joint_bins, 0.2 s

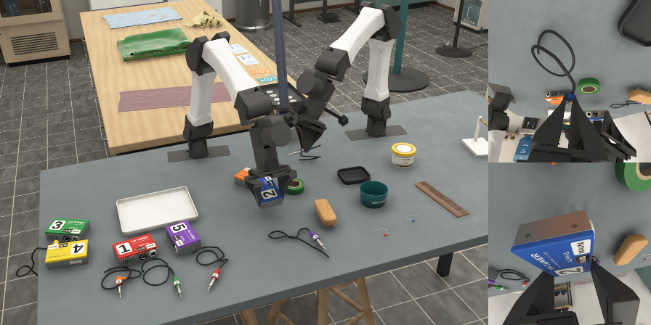R joints 22 19 99 38 94 14, 443 -145 57, 42 9 -90, -14 99 4, 60. L joints 54 0 115 35 79 -22, 255 2 87, 14 -51 -85, 98 21 4, 12. Camera 1529 -363 831, -85 12 -51, 17 99 -4

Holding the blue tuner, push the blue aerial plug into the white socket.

132 132 112 164 119 142 169 136 123 111 153 142 115 5
